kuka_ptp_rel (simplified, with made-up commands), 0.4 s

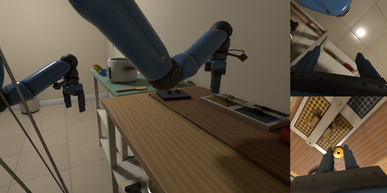R joints 12 39 80 0 -114 -127, 637 -337 949, 8 -2 -100, -91 -41 -6, 28. L joints 5 -12 125 0 -113 0, 346 240 819, 0 0 -100, -9 100 0, 94. Torso joints 650. Base. Camera -90 -515 1150, 76 56 -32, 60 -80 1

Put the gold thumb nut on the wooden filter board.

R: PTP_REL {A1 -6.71, A2 -6.26, A3 7.30, A4 -0.20, A5 0.33, A6 11.54}
R: GRIP(18.2)
L: PTP_REL {A1 -0.12, A2 0.15, A3 -0.18, A4 -0.04, A5 -0.03, A6 0.11}
